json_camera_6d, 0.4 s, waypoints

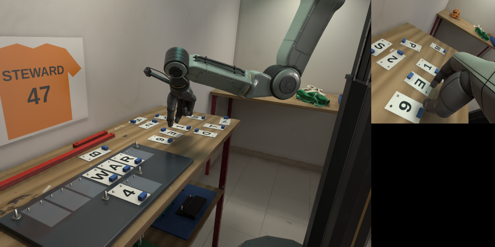R -42 -10 943, -22 90 38, 42 -27 87, 17, tips 20 31 148, 20 82 150, 8 52 89, -13 49 79. Base. Camera 381, 6 -94 -33
{"arm": {"position": [-0.042, -0.010, 0.943], "rotation": [-0.880, -0.351, 0.320, 0.422, -0.266, 0.867], "gripper": 0.017, "thumb": [0.020, 0.031, 0.148], "index": [0.020, 0.082, 0.150], "middle": [0.008, 0.052, 0.089], "ring": [-0.013, 0.049, 0.079]}, "base": [0.000, 0.000, 0.000]}

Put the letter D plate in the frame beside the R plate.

{"arm": {"position": [0.045, -0.019, 1.027], "rotation": [-0.892, -0.354, 0.280, 0.388, -0.282, 0.878], "gripper": 0.017, "thumb": [0.020, 0.031, 0.148], "index": [0.020, 0.081, 0.150], "middle": [0.008, 0.052, 0.090], "ring": [-0.013, 0.049, 0.079]}, "base": [0.000, 0.000, 0.000]}
